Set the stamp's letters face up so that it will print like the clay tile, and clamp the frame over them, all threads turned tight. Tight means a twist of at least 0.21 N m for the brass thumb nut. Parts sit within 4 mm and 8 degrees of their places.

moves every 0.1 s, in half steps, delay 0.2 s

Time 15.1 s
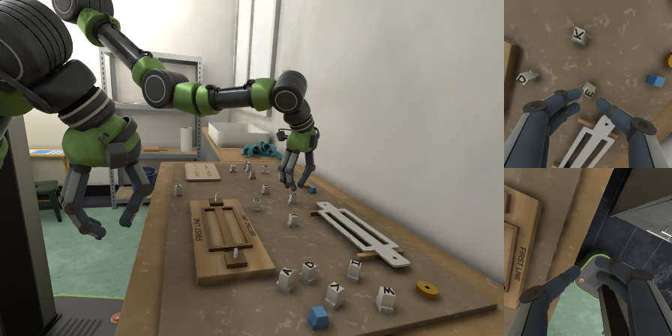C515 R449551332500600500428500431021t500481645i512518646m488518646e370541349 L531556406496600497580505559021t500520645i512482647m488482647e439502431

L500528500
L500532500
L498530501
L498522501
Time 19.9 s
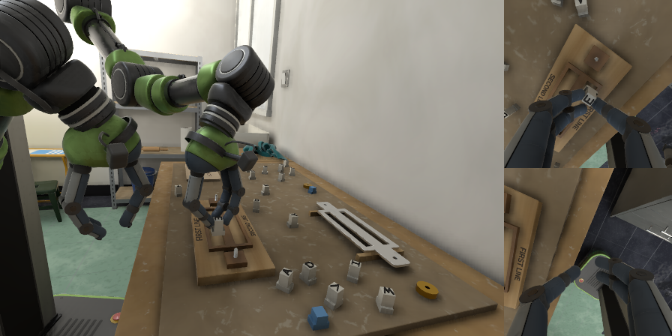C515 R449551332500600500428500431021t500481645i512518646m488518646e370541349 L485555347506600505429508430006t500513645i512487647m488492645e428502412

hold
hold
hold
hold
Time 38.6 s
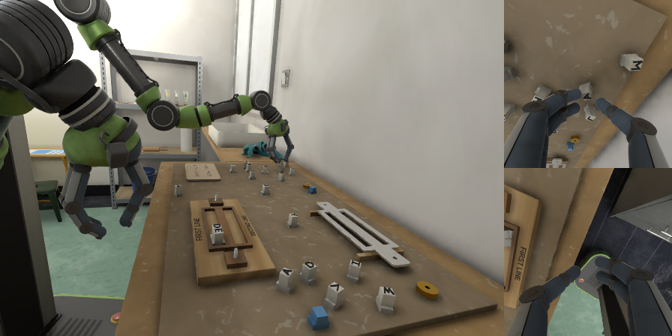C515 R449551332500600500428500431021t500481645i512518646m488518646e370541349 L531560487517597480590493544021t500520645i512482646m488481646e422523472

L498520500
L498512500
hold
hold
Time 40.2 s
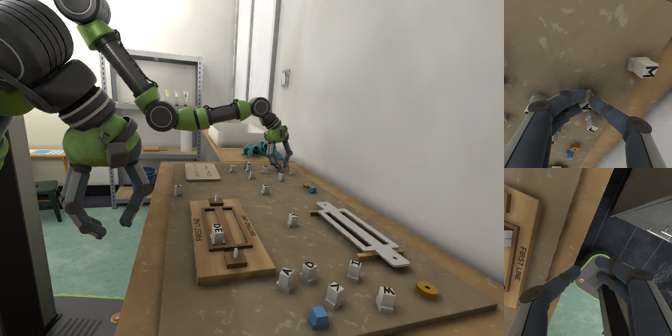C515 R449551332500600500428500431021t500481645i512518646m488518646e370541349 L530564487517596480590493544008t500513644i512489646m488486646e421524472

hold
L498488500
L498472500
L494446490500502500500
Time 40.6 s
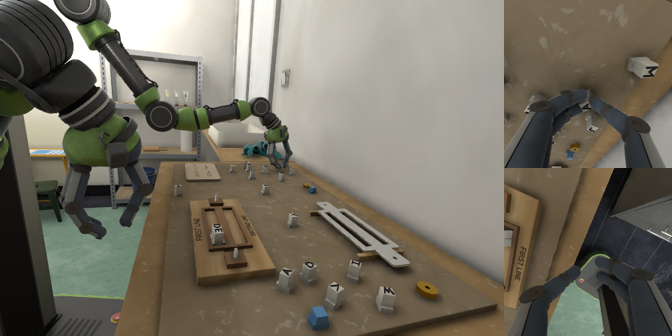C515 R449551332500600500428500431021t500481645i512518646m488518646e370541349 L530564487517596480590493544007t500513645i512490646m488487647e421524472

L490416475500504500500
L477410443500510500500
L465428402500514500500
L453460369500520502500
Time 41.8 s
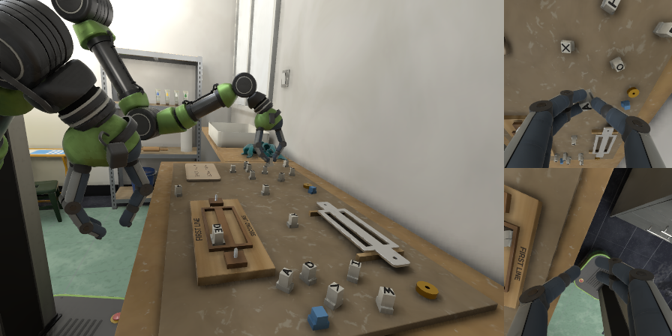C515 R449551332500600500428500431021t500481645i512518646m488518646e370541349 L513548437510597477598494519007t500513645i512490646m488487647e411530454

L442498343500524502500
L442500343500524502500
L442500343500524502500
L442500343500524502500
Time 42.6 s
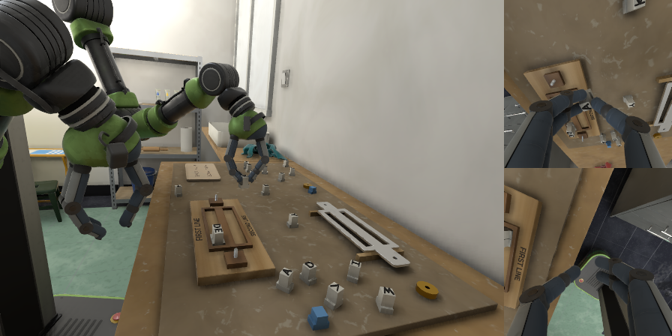C515 R449551332500600500428500431021t500481645i512518646m488518646e370541349 L495548384501597475600497492007t500513645i512490646m488487647e407529437

L453506377500520502500
L465514411498514501500
L480526450
L490534481
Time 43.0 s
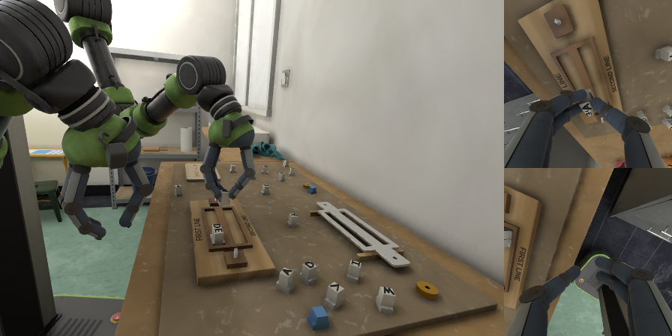C515 R449551331500600500428500431021t500481645i512518646m488518646e370541349 L486549361497597476598498480007t500513645i512490646m488487647e408526428

L497534497
L498530501
L498522501
L498516501
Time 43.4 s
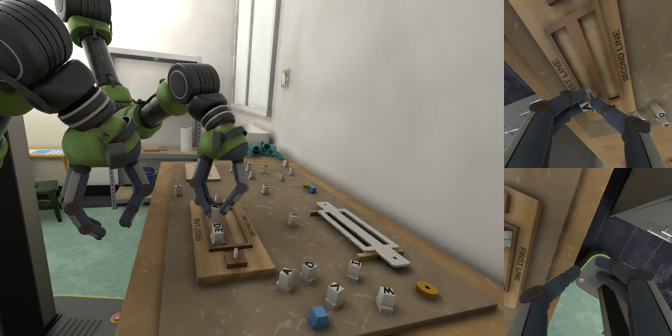C515 R449551332500600500428500431021t500481645i512518646m488518646e370541349 L485555356496597475597498478007t500513645i512490646m488487647e407527428

L500508502
L500506502
hold
hold
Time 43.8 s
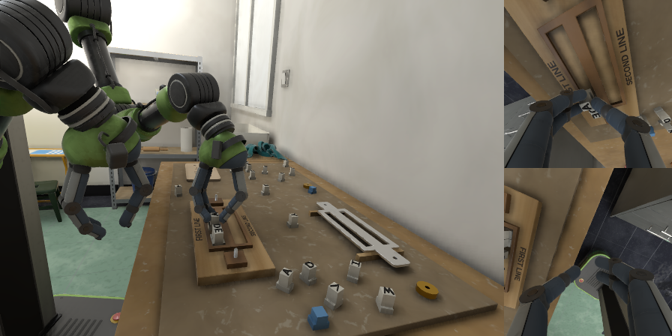C515 R449551332500600500428500431021t500481645i512518646m488518646e370541349 L485557356496597475597498478007t500513645i512490646m488487647e406527428

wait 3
L497498503i500501500m500506498
L497498505
hold
hold
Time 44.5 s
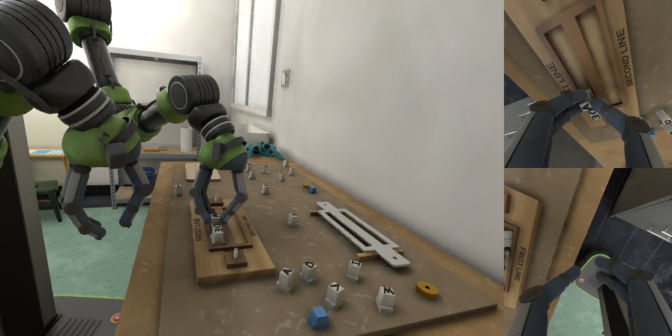C515 R449551332500600500428500431021t500481645i512518646m488518646e370541349 L485558356496597475597498478007t500513645i512490646m488487647e406527429

hold
hold
L500498498500502498500
L502496492
L502498490501502496500
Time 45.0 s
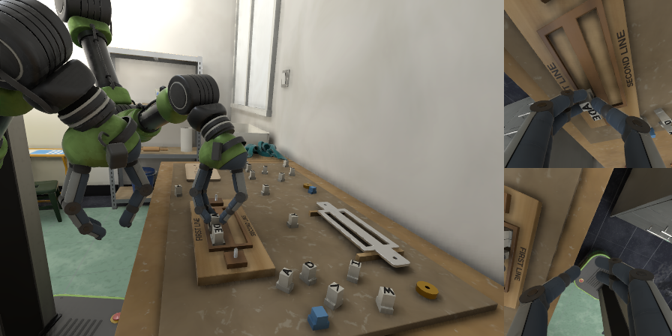C515 R449551332500600500428500431021t500481645i512518646m488518646e370541349 L485558357496597475597498477007t500513645i512490646m488487647e406527429

L502498490
L501500494
L500502498
L500506500
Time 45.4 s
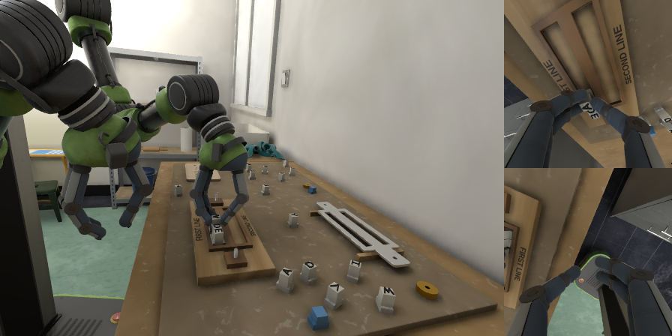C515 R449551332500600500428500431021t500481645i512518646m488518646e370541349 L486558355497597475597497477007t500513645i512490646m488487647e406526428

L498510501
L498510501
L498508501500496500500
hold
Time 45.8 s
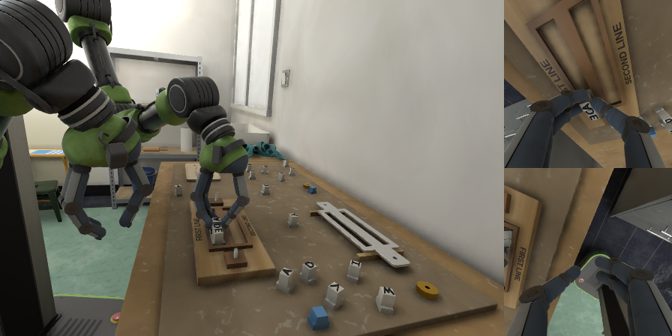C515 R449551332500600500428500431021t500481645i512518646m488518646e370541349 L486560355498597475597497477007t500513645i512490646m488487647e406527428

hold
hold
hold
Lt500494498i500503499m500508497
L498500501i500504499
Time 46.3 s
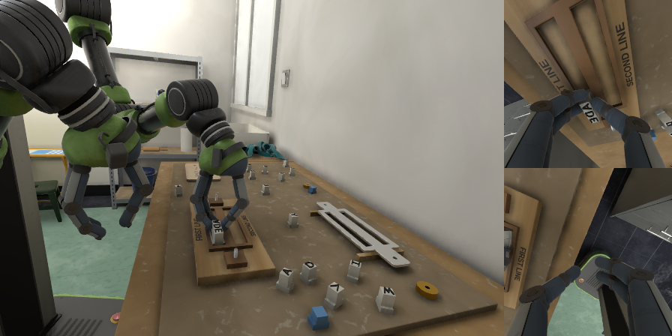C515 R449551332500600500428500431021t500481645i512518646m488518646e370541349 L486560355498597475598497478007t500513645i512490646m488487647e406527428

Lt500498499i500501499m500502499
Lt500501500i500498500m500499500
Lt500503500i500496500m500498500
Lt500504500i500495501m500497500
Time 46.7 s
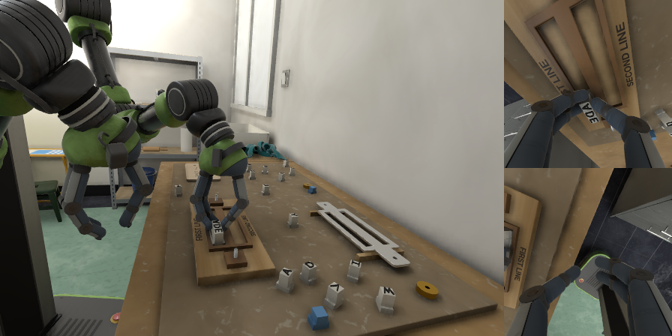C515 R449551332500600500428500431021t500481645i512518646m488518646e370541349 L486560355498597475598497478007t500513645i512491645m488486647e406527428

Lm500497500
Li500497500m500498500
Li500497500
hold
Li500498501
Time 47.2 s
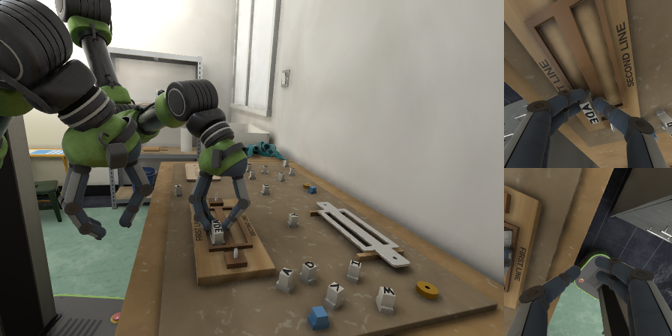C515 R449551332500600500428500431021t500481645i512518646m488518646e370541349 L486560355498597475598497478016t500517645i512485646m488483647e406527428

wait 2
L500482502
L500464506
L506440524500496500500
L514428551500488502500t500503500i500498500m500499500
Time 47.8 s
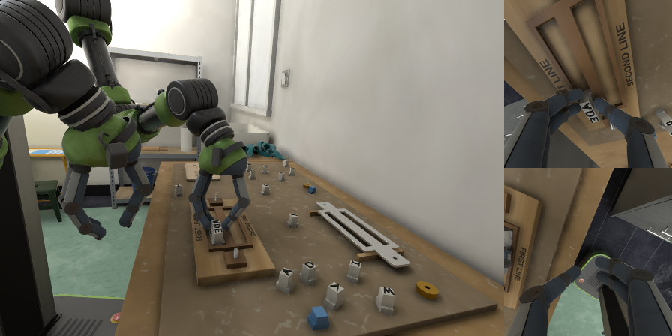C515 R449551332500600500428500431021t500481645i512518646m488518646e370541349 L486558355498597475598496478017t500517645i512484647m488483647e406526427

L529440590500478502500
L544464622501470504500t500502500m500499500
L550486645500466506500
L554494654500464506500
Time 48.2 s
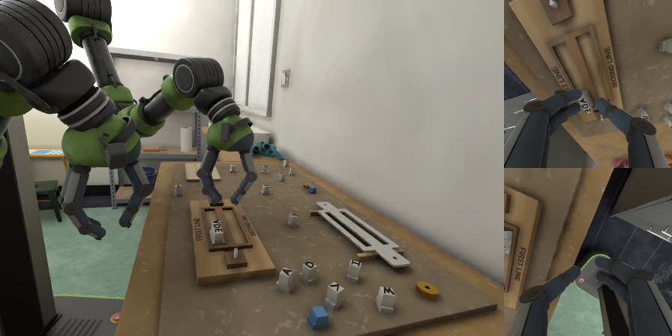C515 R449551332500600500428500431021t500481645i512518646m488518646e370541349 L490549367500597475599497488020t500520645i512482647m488482647e408527431

L554498656500464506500
L554498656500464506500
L554498656500464506500
L554500656500462506500
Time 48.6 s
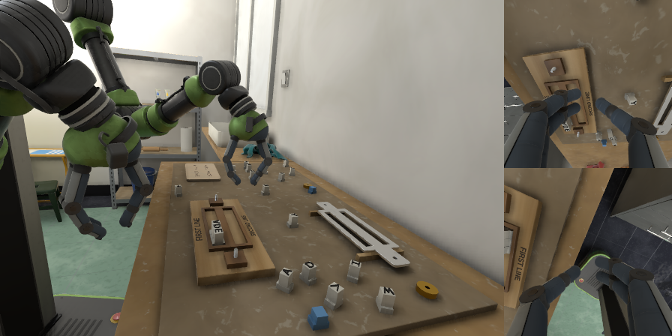C515 R449551332500600500428500431021t500481645i512518646m488518646e370541349 L499548392501597475600501509021t500520645i512482647m488482647e410529440

L554500656499462506500
L556500654499462506500
L554500656499464506500
L554498654499464506500
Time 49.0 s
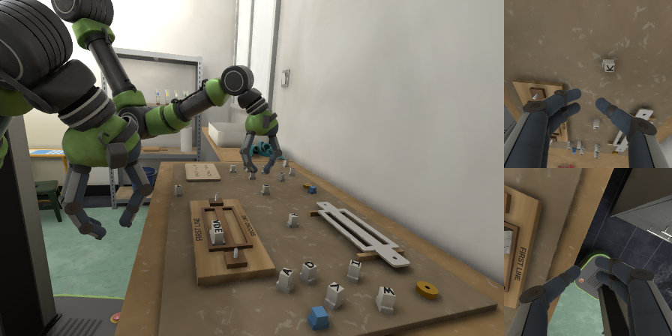C515 R449551332500600500428500431021t500481645i512518646m488518646e370541349 L509548418503597474595505530021t500520645i512482647m488482647e414528448

L554498654499462504500
L554498654499462504500
L554498656499462504500
L554498656497464503500
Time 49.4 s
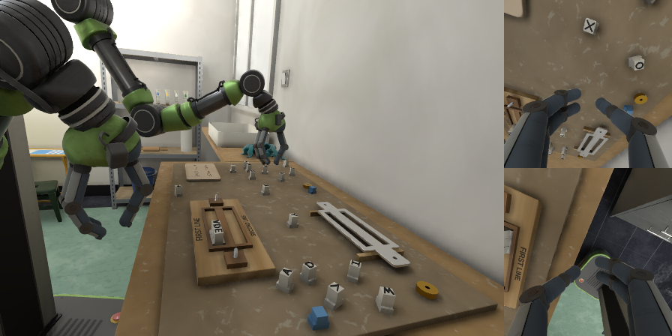C515 R449551332500600500428500431021t500481645i512518646m488518646e370541349 L518549443505596474586509550021t500520645i512482647m488482647e420525456

L554498656497462503500
L554498656497462503500
L554498654497462503500
L554498654497464503500
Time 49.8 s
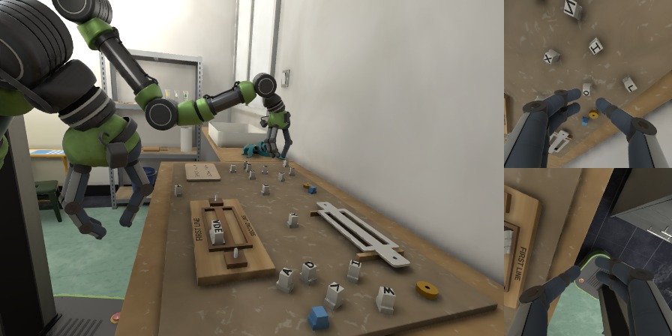C515 R449551332500600500428500431021t500481645i512518646m488518646e370541349 L527549469508596473574512567021t500520645i512482647m488482647e428520465

L553500651497464503500
L550504645497466503500
L539518617498472501500
L528530585498478501500
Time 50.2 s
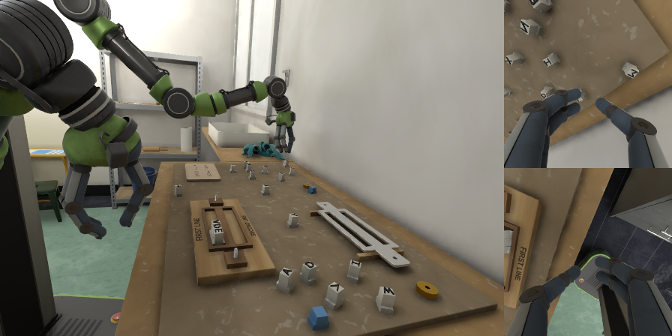C515 R449551332500600500428500431021t500481645i512518646m488518646e370541349 L537549495511596473558516580021t500520645i512482647m488482647e437509476

L515538547
L505534520
L499528504
L498518500
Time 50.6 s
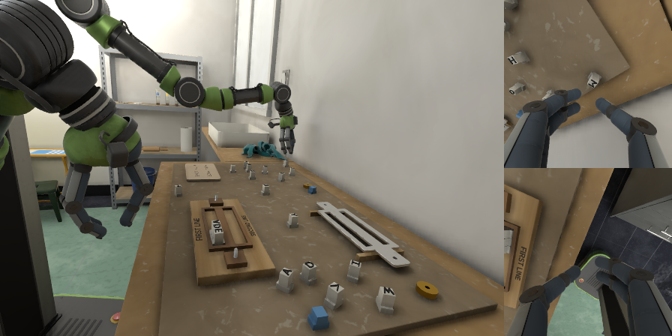C515 R449551332500600500428500431021t500481645i512518646m488518646e370541349 L541555506513595472550518585021t500520645i512482647m488482647e441502482

L498512500
hold
hold
hold
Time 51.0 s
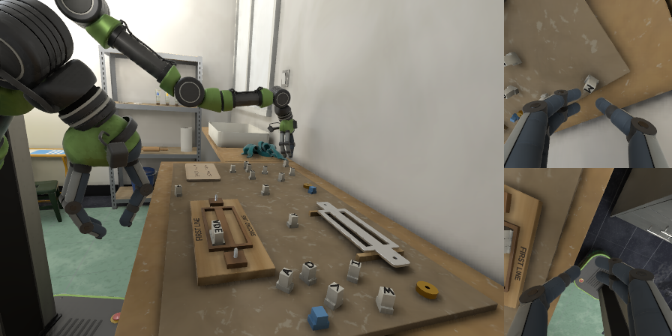C515 R449551332500600500428500431021t500481645i512518646m488518646e370541349 L541558506513595473550517585021t500520645i512482647m488482647e441503482

hold
hold
L499498498
L497498495
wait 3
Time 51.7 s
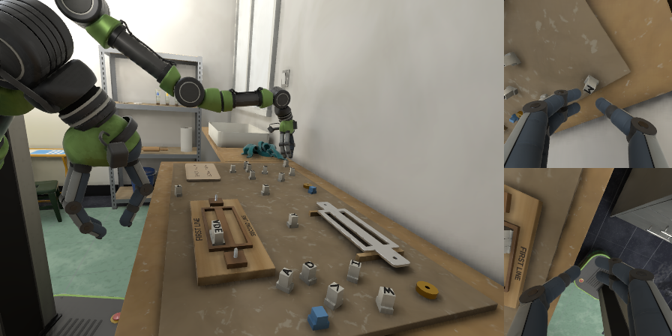C515 R449551332500600500428500431021t500481645i512518646m488518646e370541349 L541558506513595473550517585021t500520645i512482647m488482647e441503481

hold
L494506499500502498500
L492514498502504499500
L492522498
L494526499
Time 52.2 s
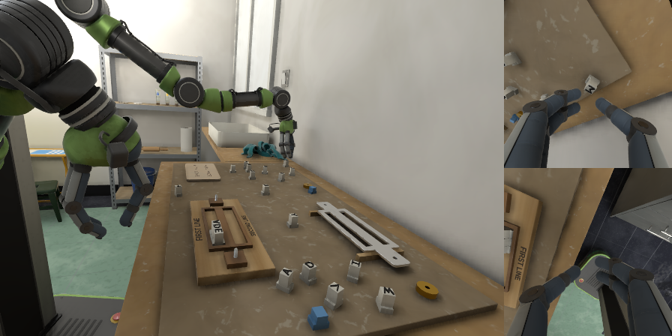C515 R449551332500600500428500431021t500481645i512518646m488518646e370541349 L540558505513595473551517585021t500520645i512482647m488482647e440504481

L496524499
L498518500
L498508500
hold
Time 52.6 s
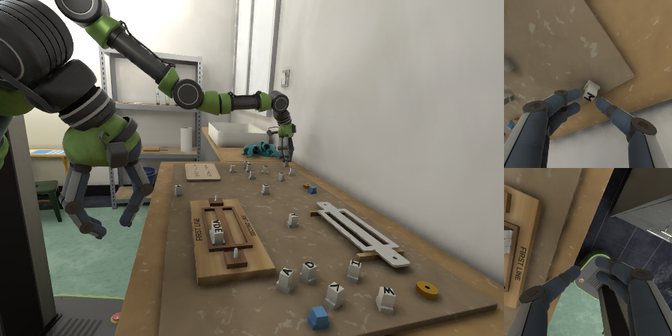C515 R449551332500600500428500431021t500481645i512518646m488518646e370541349 L540563505513596473552516584021t500520645i512482647m488482647e440505481

hold
Lt500495500i500505500m500506500
hold
Li500505500m500506500
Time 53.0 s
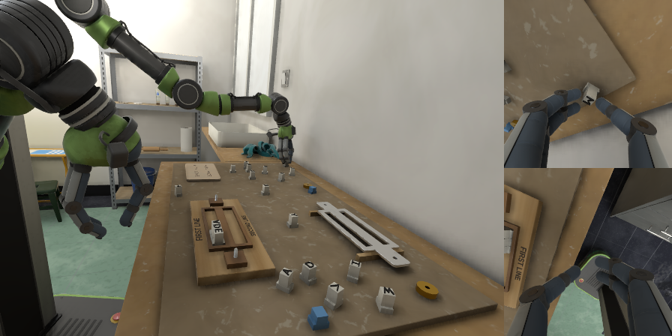C515 R449551332500600500428500431021t500481645i512518646m488518646e370541349 L540563505513596474552516584019t500519645i512483647m488483647e440505481

Lt500495500i500505500
Lt500497499i500503499m500503499
Lt500496498i500503498m500503498
Li500504498
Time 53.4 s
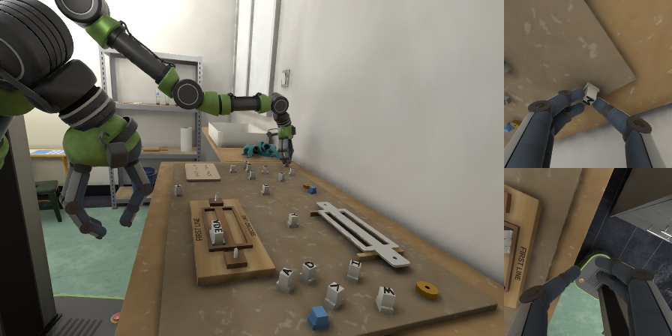C515 R449551332500600500428500431021t500481645i512518646m488518646e370541349 L540563505513596474552516584009t500514646i512487647m488489647e440505481

Lt500496499i500505498m500503499
hold
hold
L499480498t500497499
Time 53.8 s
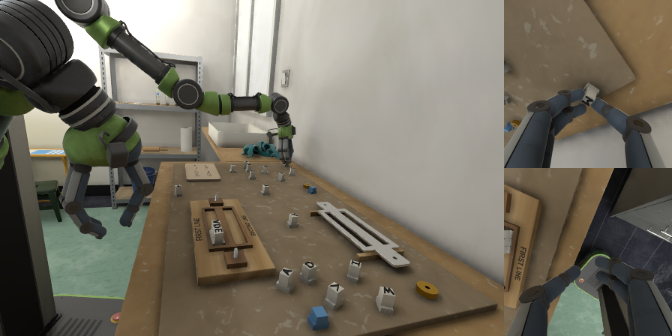C515 R449551332500600500428500431021t500481645i512518646m488518646e370541349 L540564505513596474552516584006t500513645i512487646m488492645e440505481

L495460495500498500500
L489428479500490500500
L480410456500476500500
L463420417500454500500
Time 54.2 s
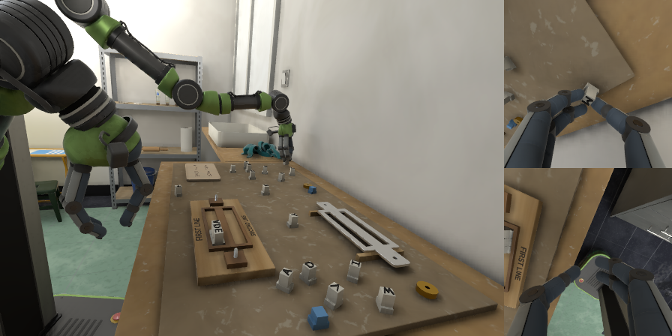C515 R449551332500600500428500431021t500481645i512518646m488518646e370541349 L539558504514596474550516585006t500513645i512487646m488493645e439505480

L448448380498434501500
L438476354498420501500
L436490344498414501500
L443496341499414498500
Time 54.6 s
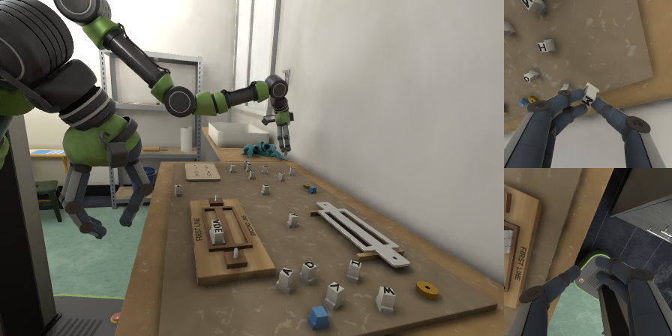C515 R449551332500600500428500431021t500481645i512518646m488518646e370541349 L533548488521595479521517596006t500513645i512487646m488493645e434513470

L456494340500418492500
L484488341497428479500
L515480341494440466500
L534478341486448457500
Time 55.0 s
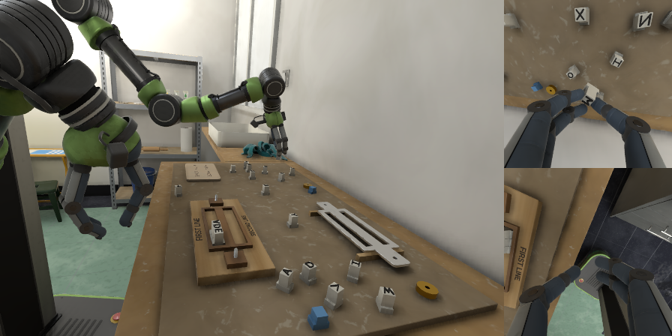C515 R449551332500600500428500431021t500481645i512518646m488518646e370541349 L526547462534594491476518595006t500513645i512487646m488493645e430518456

L538478340478450455500
L532482339469448459500
L524484337459446465500
L512492336449442473500
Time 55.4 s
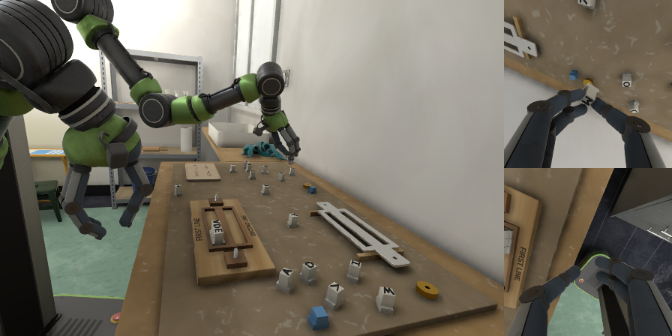C515 R449551332500600500428500431021t500481645i512518646m488518646e370541349 L533543435557582496455535582006t500513645i512487646m488493645e429517444

L498498337441436481500
L481506338435428494500
L462514340433422506500
L441518347437416519500
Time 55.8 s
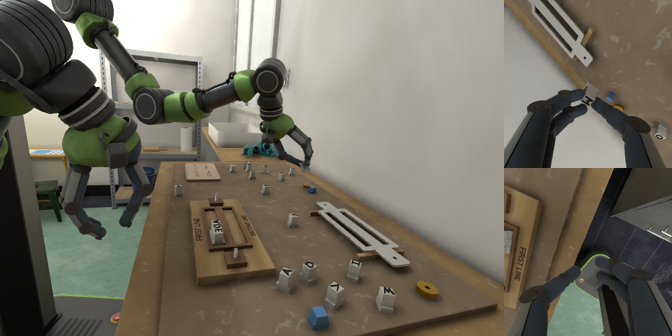C515 R449551332500600500428500431021t500481645i512518646m488518646e370541349 L534543407569572495438562547006t500513645i512487646m488493645e430513434

L423522357443414531500
L407516367452416542500
L395512377461418548500
L383504384472422553500
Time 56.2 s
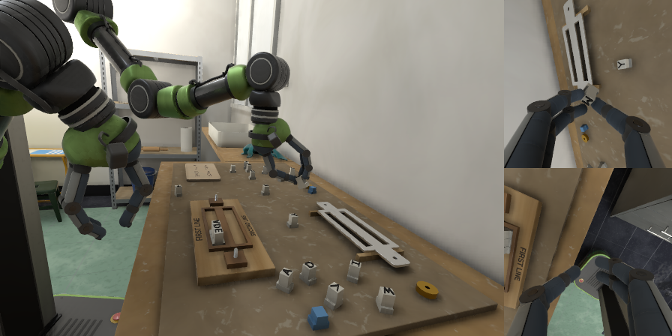C515 R449551332500600500428500431021t500481645i512518646m488518646e370541349 L523546383559581502420559491006t500513645i512487646m488493645e431508425

L374500394484424556500
L365498406498430557500
L363498422511436556500
L371500453522454551500
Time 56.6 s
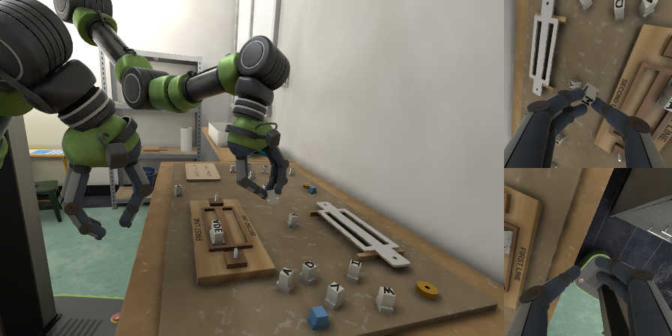C515 R449551332500600500428500431021t500481645i512518646m488518646e370541349 L503548364529595512420531449006t500513645i512487646m488493645e431502416

L390504485528472544500
L427516504521486530500
L461526507
L484534506
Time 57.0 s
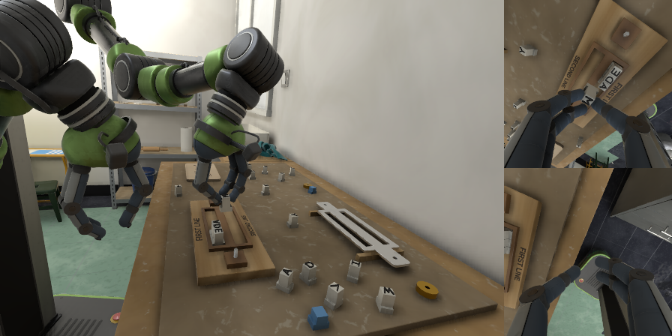C515 R449551331500600500428500431021t500481645i512518646m488518646e370541349 L484549358500596528426519436006t500513645i512487646m488493645e430497409

L495532505
L497526503
L500518502
L500512502
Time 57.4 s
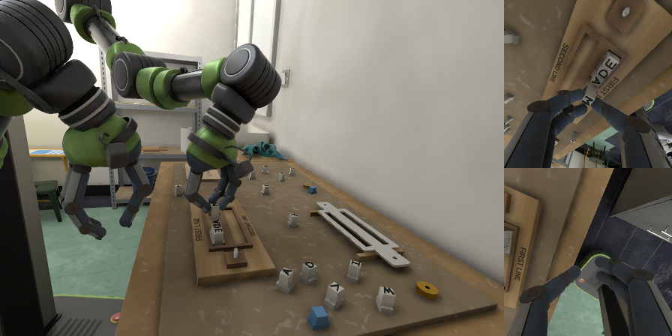C515 R449551332500600500428500431021t500481645i512518646m488518646e370541349 L482554359497595530426518436006t500513645i512487646m488493645e430497409

L500508502
hold
hold
hold
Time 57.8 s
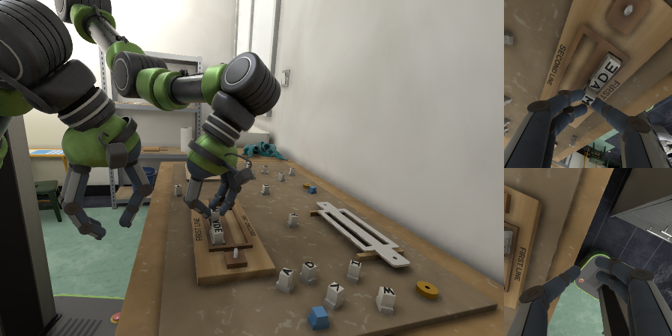C515 R449551332500600500428500431021t500481645i512518646m488518646e370541349 L482556359497595530426518436006t500513645i512487646m488493645e430496409

hold
hold
hold
L497498505
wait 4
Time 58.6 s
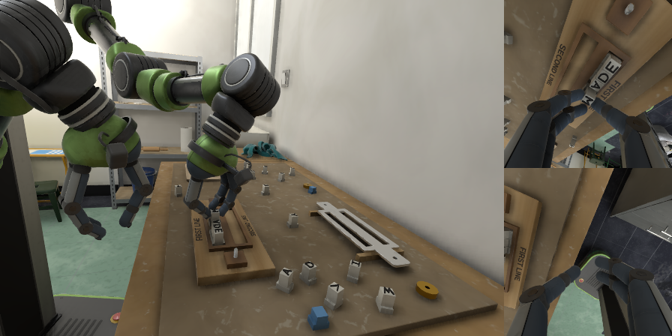C515 R449551332500600500428500431021t500481645i512518646m488518646e370541349 L482556359498595530426518436006t500513645i512487646m488493645e430497409

L498502500500504500500
L499504498500506500500
L499506498500508500500
L498506500
L498510501
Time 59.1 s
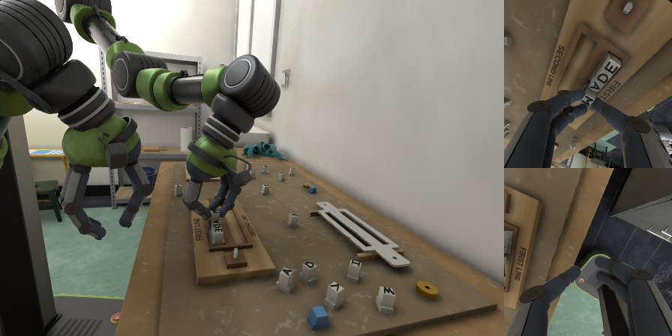C515 R449551332500600500428500431021t500481645i512518646m488518646e370541349 L482557359498595530424518438006t500513645i512487646m488493645e430496409

L500510502
L500510502500502500500
L500506502500504500500
hold
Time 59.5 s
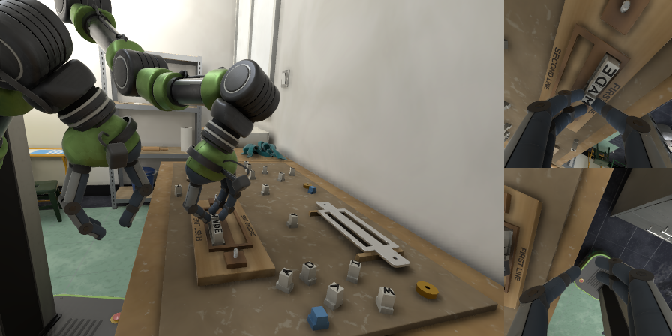C515 R449551332500600500428500431021t500481645i512518646m488518646e370541349 L482559359498595530423518439006t500513645i512487646m488493645e431495408

hold
hold
L497500503t500496499i500507498m500501500
L497502503t500495498m500502499
